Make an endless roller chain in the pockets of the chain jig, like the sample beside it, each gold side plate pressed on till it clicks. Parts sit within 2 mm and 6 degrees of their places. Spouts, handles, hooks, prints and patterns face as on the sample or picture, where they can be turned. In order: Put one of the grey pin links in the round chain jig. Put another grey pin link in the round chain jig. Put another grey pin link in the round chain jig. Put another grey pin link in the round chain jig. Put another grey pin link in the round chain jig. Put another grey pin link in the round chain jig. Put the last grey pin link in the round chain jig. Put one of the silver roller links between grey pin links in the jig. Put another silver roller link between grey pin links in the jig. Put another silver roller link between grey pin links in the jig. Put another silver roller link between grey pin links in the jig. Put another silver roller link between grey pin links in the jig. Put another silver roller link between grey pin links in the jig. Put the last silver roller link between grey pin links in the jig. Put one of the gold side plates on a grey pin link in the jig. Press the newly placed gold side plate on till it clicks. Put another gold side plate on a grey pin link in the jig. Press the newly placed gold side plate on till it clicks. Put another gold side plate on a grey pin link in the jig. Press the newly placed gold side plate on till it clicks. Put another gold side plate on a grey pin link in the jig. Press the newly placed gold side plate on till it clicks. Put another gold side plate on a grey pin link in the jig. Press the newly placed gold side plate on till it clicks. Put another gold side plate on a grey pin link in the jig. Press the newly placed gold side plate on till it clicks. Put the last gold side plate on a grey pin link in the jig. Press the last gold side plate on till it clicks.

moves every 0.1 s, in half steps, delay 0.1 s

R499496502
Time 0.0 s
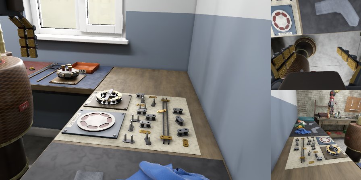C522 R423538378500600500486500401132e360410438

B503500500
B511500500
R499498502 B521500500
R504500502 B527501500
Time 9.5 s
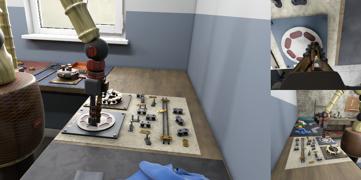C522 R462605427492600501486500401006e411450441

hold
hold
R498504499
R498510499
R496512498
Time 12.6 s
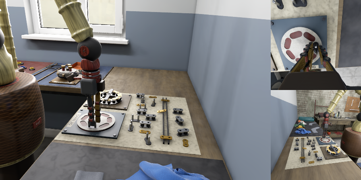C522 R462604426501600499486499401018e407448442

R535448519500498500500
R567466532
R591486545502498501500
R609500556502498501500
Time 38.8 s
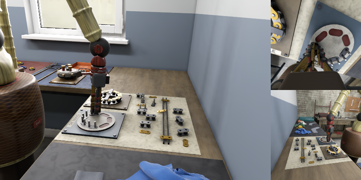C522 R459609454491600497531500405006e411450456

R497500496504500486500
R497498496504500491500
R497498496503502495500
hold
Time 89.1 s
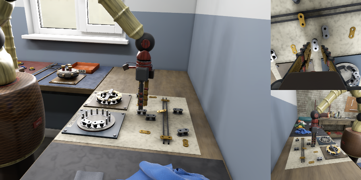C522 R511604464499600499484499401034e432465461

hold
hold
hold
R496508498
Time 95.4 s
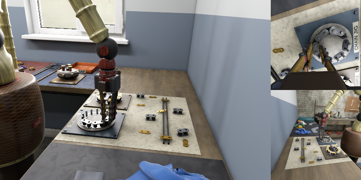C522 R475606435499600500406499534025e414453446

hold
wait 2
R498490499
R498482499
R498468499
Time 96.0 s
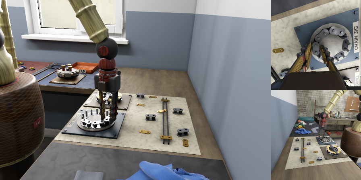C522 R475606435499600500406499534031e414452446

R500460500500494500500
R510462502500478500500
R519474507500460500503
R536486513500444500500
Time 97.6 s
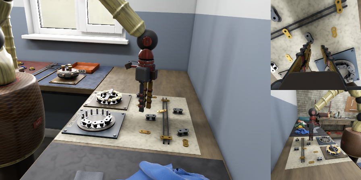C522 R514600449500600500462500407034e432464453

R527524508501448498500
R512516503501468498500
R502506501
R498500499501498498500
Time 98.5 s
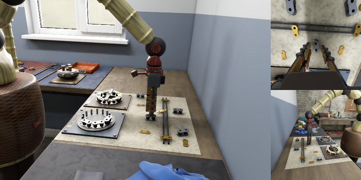C522 R521606452500600500499500400034e438471454

R496520498
R498512499
hold
R496498498
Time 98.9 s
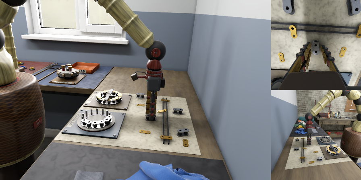C522 R521610452500600500499500400034e439474454

R496496498500498500465
hold
hold
hold
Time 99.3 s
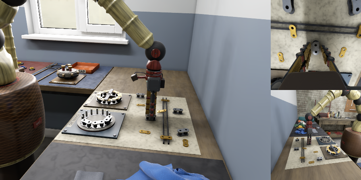C522 R521610452500600500500500400034e439474454

hold
hold
hold
hold
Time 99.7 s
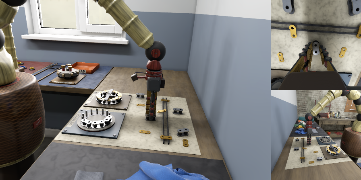C522 R521610452500600500500500400023e439474454

hold
hold
R496490498500502500500
R495478497500506500500
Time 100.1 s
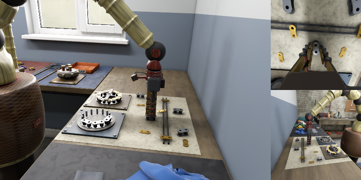C522 R521610452500600500500500400022e439474454

R479456497501520498500
R456438495501536498500
R424432493500550500500
R397440489499558502500
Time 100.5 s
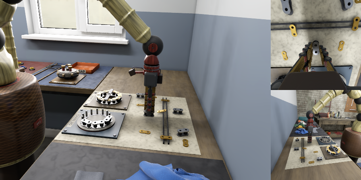C522 R517603451501600500486500401022e434467454

R380464488501562503500
R373484489501562503500
R375500489501562503500
R386506488501562503500
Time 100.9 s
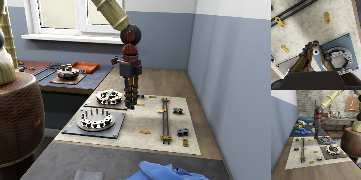C522 R494595449501600500446501416022e418453453

R409510490501556503500
R439512493501546503500
R469508496499528502500
R488504497499512502500
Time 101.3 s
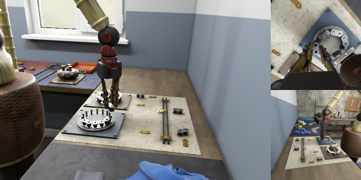C522 R475597448500600500417500444022e408447453

R498498499
hold
hold
hold
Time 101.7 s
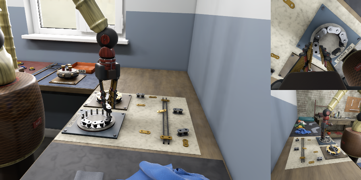C522 R474598448499600500415499448022e408447453

R499500497
R499502497
R499506497
R499508497
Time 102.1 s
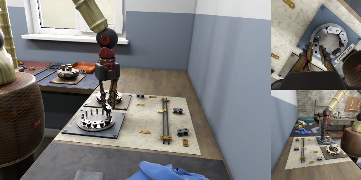C522 R474599448499600500415499448022e409448453

R496514498
R496518498
R496520498
R498520499
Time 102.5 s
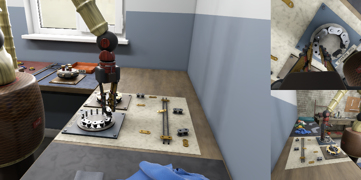C522 R474602448499600500415499448022e411449453

R498516499
R496510498
hold
hold
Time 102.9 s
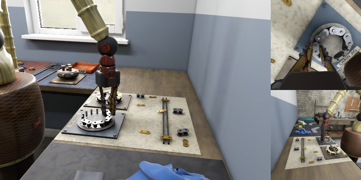C522 R474606448499600500415499448022e413452452

R498498499
hold
R498498499500500500510
R498498499500500500509
hold
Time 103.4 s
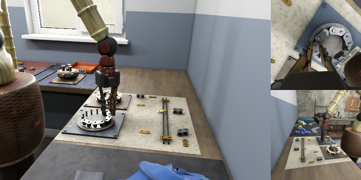C522 R474606447499600500415499448022e413452452

hold
hold
hold
hold
hold
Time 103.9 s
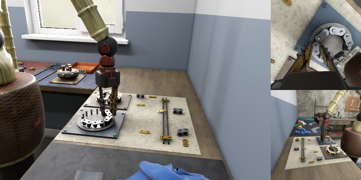C522 R474606448499600500415499448031e413452452

R498490499
R498484499
R498468499
R499460502500498500500
R508460517501488498500
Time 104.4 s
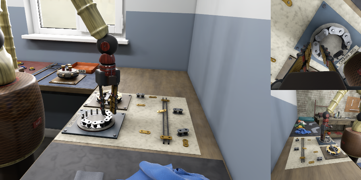C522 R474604448499600500415499448031e411450453

R517474535500478500503
R535486563500468500500
R549496587500464500500
R559498605500462500500
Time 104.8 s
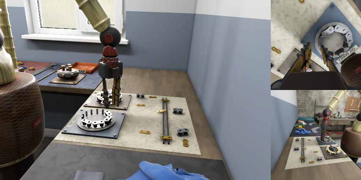C522 R478598455500600500423500436031e410448456

R560498612500460500500
R562496613503460499500
R562496613503460499500
R562498613503460499500
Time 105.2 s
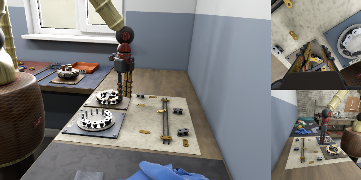C522 R491598478499600499443499418034e418454467

R562502613503460499500
R558514607503462499500
R553522598503462499500
R540526574502466496500
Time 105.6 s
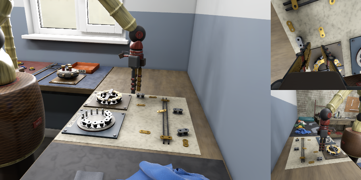C522 R504600501499600499469499405034e427462479

R527524550502472496500
R511516523503482499500
R504506506503492499500
hold
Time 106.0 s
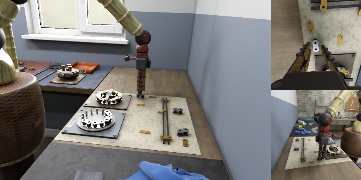C522 R510605513499600499489499401034e432471486

hold
R498496499
hold
R498498499
R499508497
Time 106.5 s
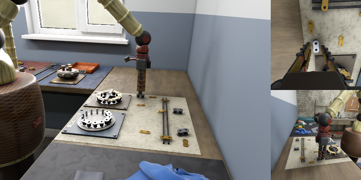C522 R511606513500600500489500401034e432471486

R497516496
R497518496
R498510499
R496504498
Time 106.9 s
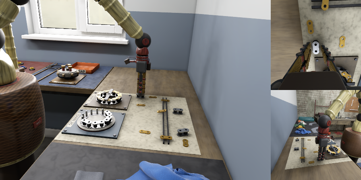C522 R511609513500600500489500401034e434473486

R496500498
hold
R498496499500500500465
hold
hold
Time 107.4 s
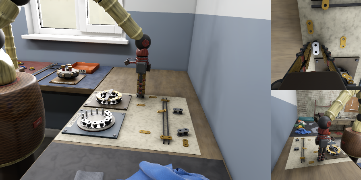C522 R511610513500600500489500401034e434473486

hold
hold
hold
hold
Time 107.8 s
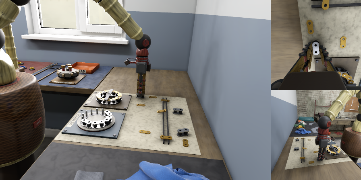C522 R511610513500600500489500401023e434473486

hold
hold
hold
hold
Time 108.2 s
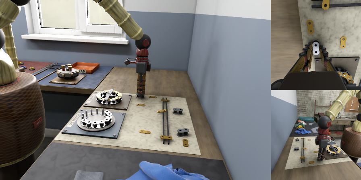C522 R511610513500600500489500401022e434473486

hold
hold
hold
R497496496
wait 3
R496488498
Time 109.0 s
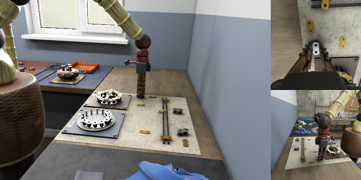C522 R511610513500600500489500401022e434473486

R495476496
R486452482
R472430465
R451418439
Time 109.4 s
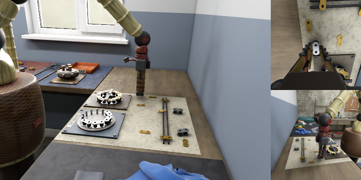C522 R509604511500600500489500401022e432470485

R433424417
R422448403
R420472398
R417492395
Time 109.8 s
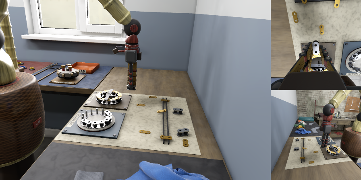C522 R495591494501600501489501401022e419454475

R417498395
R415500394
R414502395
R419512400
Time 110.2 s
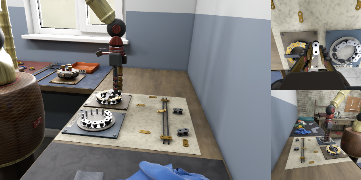C522 R479591473500600501489501401022e408446465

R426522408
R444526427
R461524451
R479516475
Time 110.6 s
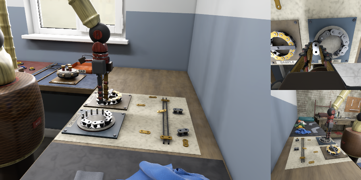C522 R465596456500600501489501401022e401444457

R492508489
hold
hold
hold
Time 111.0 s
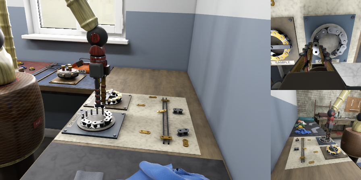C522 R464598454500600500489500401022e402444456

R498504499
R499512497
R499518497
R499520497
R498522499
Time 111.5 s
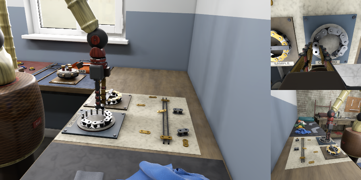C522 R464601454500600500489500401022e404446456

R498522499
R498516499
R496510498501500498500
hold
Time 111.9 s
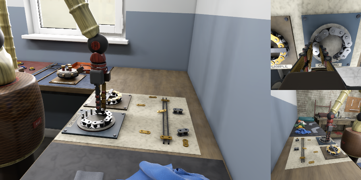C522 R464606454500600500489500401022e407448455

hold
hold
R498498499500500500510
R498498499500500500509
hold
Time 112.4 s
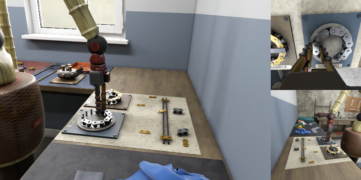C522 R464606454500600500489500401022e407449455

hold
hold
hold
hold
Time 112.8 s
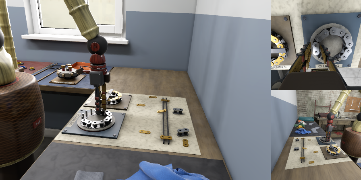C522 R464606454500600500489500401031e407449455

hold
R499490497
R499482497
R498468499
R498460499
